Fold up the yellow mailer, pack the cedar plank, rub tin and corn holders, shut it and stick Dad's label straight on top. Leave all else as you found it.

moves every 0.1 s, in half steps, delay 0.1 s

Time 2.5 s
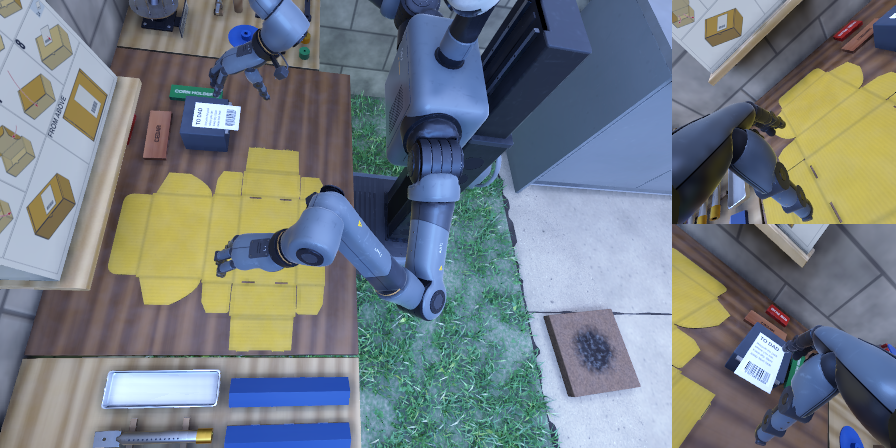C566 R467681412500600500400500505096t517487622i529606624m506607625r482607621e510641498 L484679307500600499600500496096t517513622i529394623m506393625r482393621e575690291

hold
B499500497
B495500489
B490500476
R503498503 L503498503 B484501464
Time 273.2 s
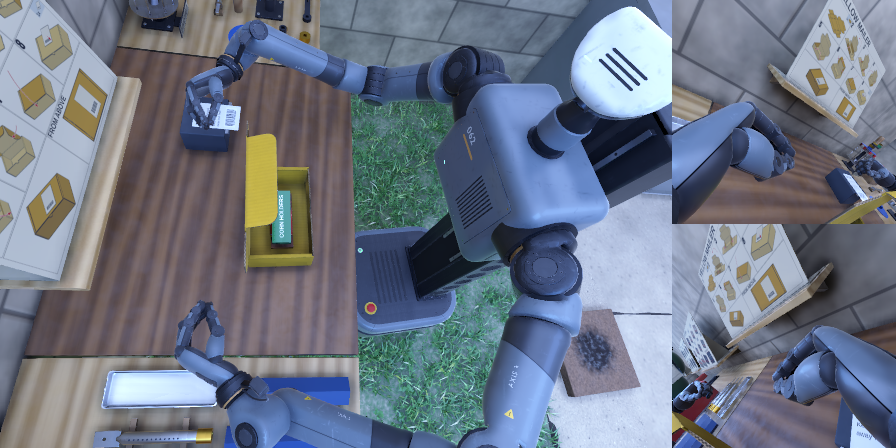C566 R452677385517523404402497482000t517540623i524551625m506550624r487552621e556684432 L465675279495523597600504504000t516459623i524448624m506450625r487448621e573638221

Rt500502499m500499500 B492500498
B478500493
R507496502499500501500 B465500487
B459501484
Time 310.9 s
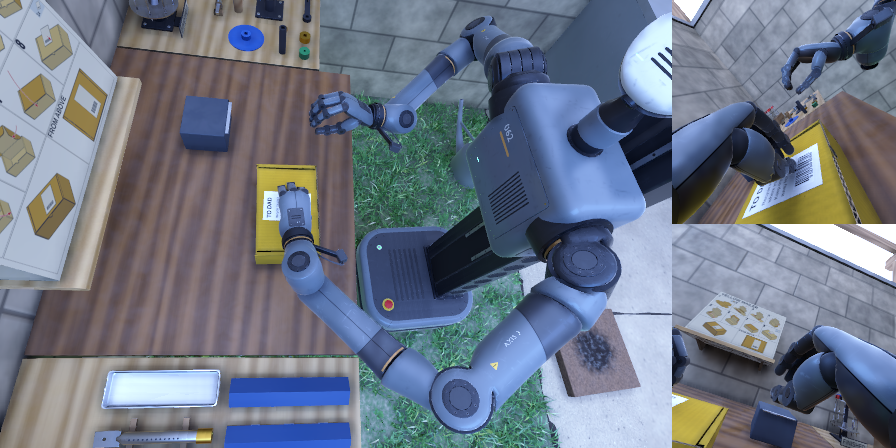C566 R515679391414543473453413513014t517531623i525562625m506562624r486562621e626664465 L505696347491583555513556418003t518462623i524443624m506443624r487443621e570649242

L500492500
L503482500t499502500
L524484502
L544496503
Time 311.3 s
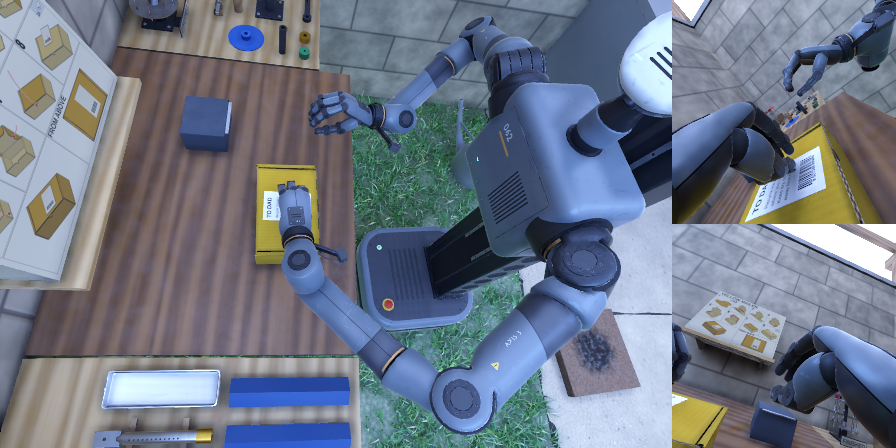C566 R515679391413543474453413513014t517531623i525562625m506562624r486562621e626664465 L506693347491583555513556418004t517463623i524443624m506443624r487443621e570647241

L534510501
L511520500
L500516500
L499502499
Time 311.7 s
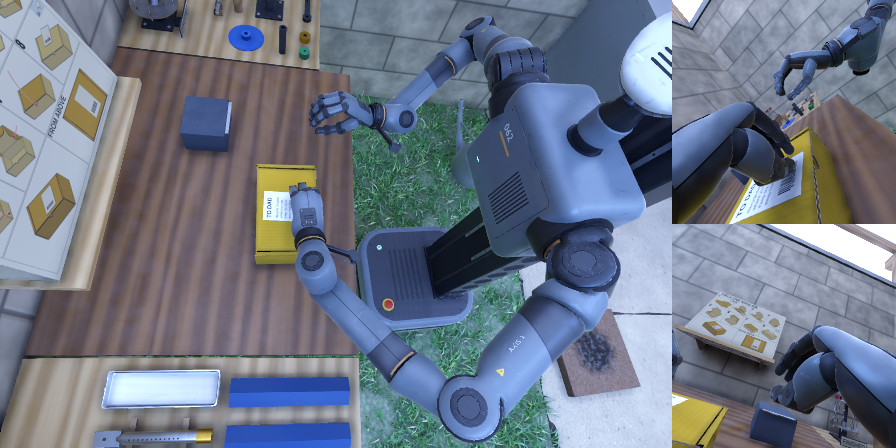C566 R515679391413543474453413513014t517531623i525562625m506562624r486562621e626664465 L511696347491583555513556418003t517462623i524443624m506443624r487443621e573649239

L499474490t500501501
L496446479
L492442447
L487454416
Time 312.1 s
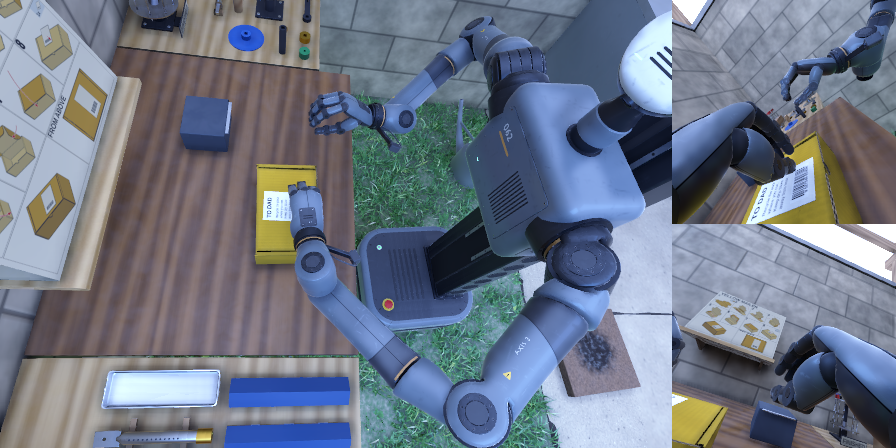C566 R515679391413543474453413513014t517531623i525562625m506562624r486562621e626664465 L510687341491583555513556418004t517464624i524443624m506443624r487443621e575642235

L485462402
L485464399e535460470
L485464399
L486468406
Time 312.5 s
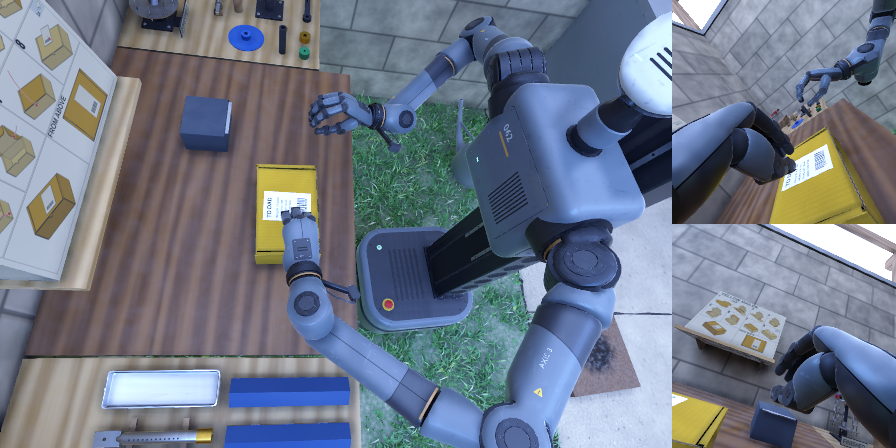C566 R515679391413543474453413513014t517531623i525562625m506562624r486562621e626664465 L507679319491583555513556418004t517464624i524443624m506443624r487443621e583634228

R500500500 L492480442
hold
hold
hold
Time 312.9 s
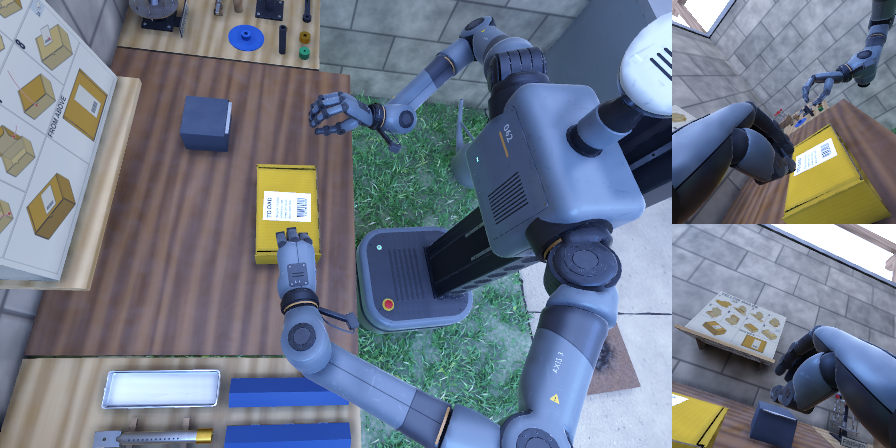C566 R515679391413543474453413513014t517531623i525562625m506562624r486562621e625664465 L506676312492583555513556418004t517464624i524443624m506443624r487443621e585632227

hold
hold
R501498499
R503498500
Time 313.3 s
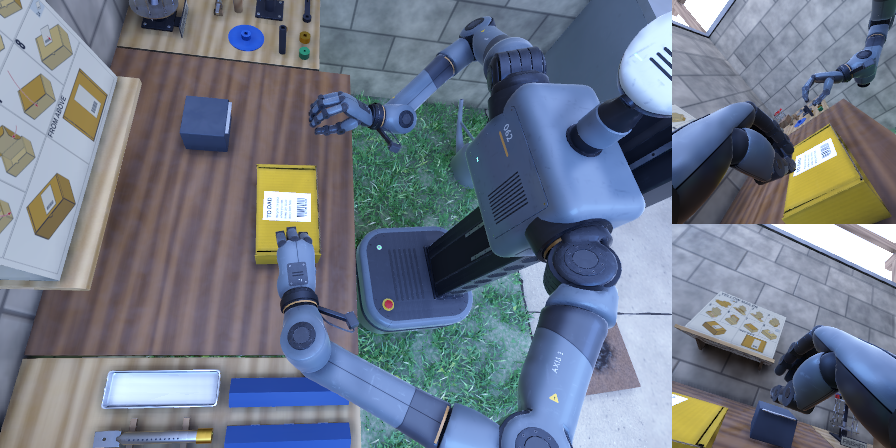C566 R515679390413543474453413513014t517531623i525562625m506562624r486562621e626664465 L506676312492583555513556418004t517464624i524443624m506443624r487443621e585632227

hold
hold
hold
L505494470t500506499i501494500m500495500r499494500
L509488442t500511499i501489500m500490500r499492499
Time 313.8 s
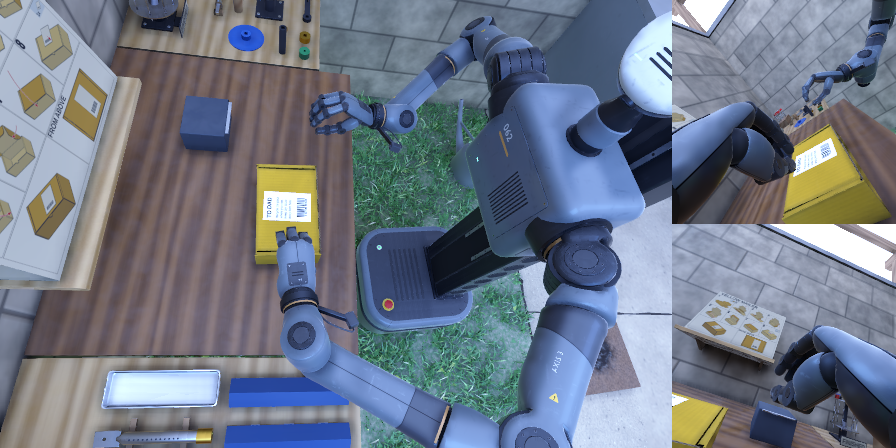C566 R516679391413543474453413513014t517531623i525562625m506562624r486562621e626664465 L506676311492583555513556418004t517464624i524443624m506443624r487443621e586632226

L512484431t500510500r499491500
L512484431r499493500
L510486432r500496500
L510488438m500499500
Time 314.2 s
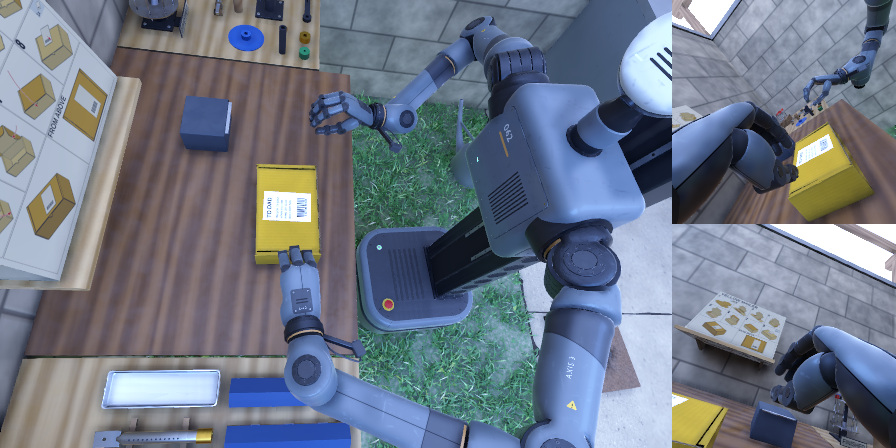C566 R516679390413543474453413513014t517531623i525562625m506562624r486562621e626664465 L508673296491583555513556418024t517474624i525432624m506433624r486433621e593629223

L505492462
L503496489
hold
L499500501499500501500
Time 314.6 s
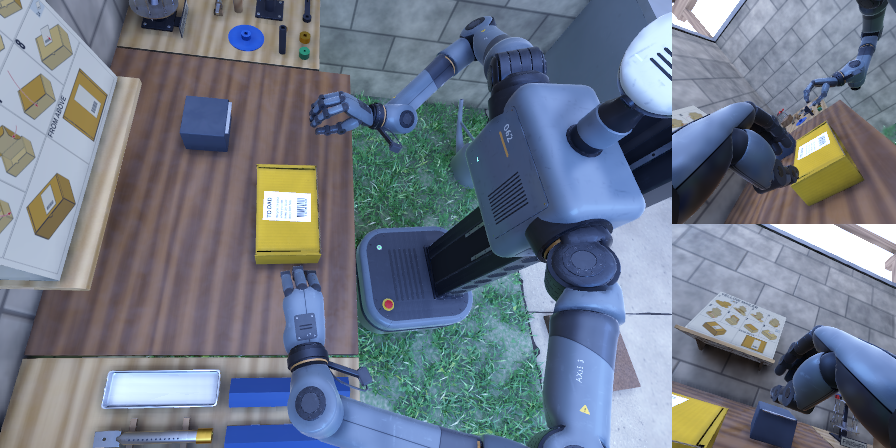C566 R516679390413543474453413513014t517531623i525562625m506562624r486562621e626664465 L510671289492583556513556418025t517474624i525432624m506433624r486432621e595628222

hold
hold
hold
hold
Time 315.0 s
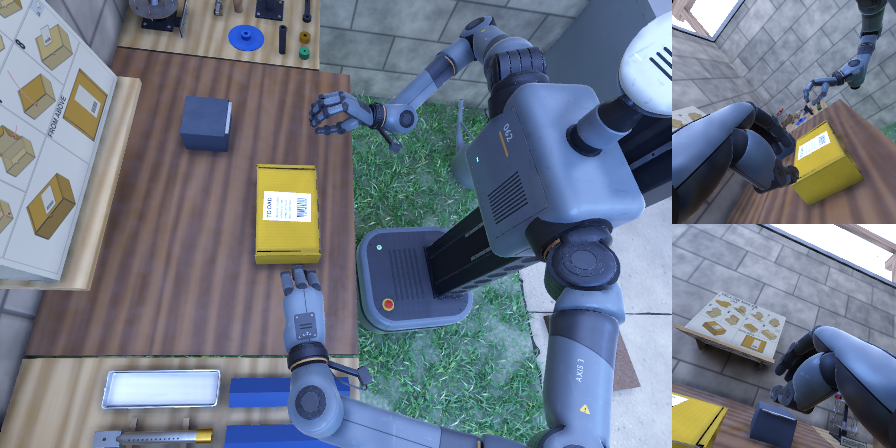C566 R516679391413543474453413513014t517531623i525562625m506562624r486562621e626664465 L509671289491583555513556418025t517474624i525432624m506433624r486432621e595628222

hold
hold
hold
hold
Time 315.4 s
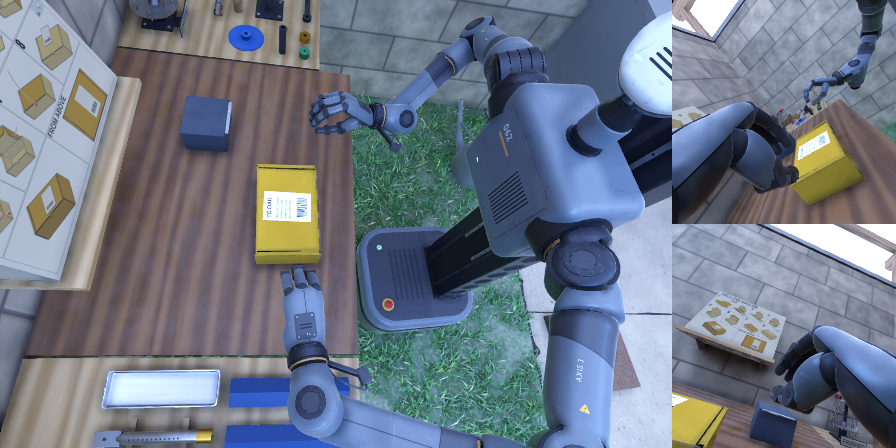C566 R516679391413543474453413513014t517531623i525562625m506562624r486562621e626664465 L509671289491583555513556418025t517474624i525432624m506433624r486432621e595628222

hold
hold
hold
hold
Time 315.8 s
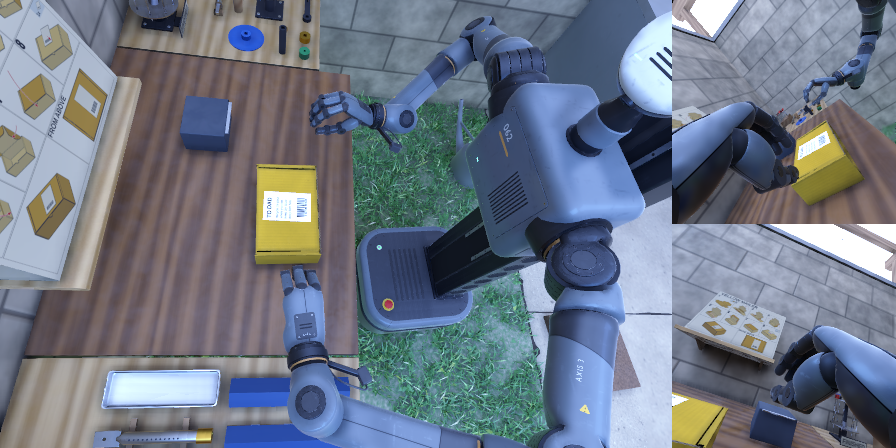C566 R516679391413543474453413513014t517531623i525562625m506562624r486562621e626664465 L509671289491583555513556418025t517474624i525432624m506433624r486432621e595628222

done
